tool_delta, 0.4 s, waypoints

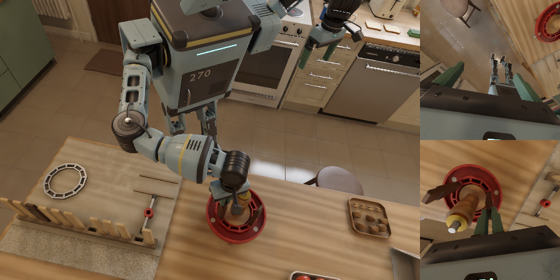R 119 773 347, 0 100 0, -94 0 -34, 9. L 409 492 750, 0 100 0, -87 0 -50, 110. Base. Camera 986, 7 79 61, 100 -9 0

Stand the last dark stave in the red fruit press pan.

R500501501500500499522 L500500500500500500500 B500500500
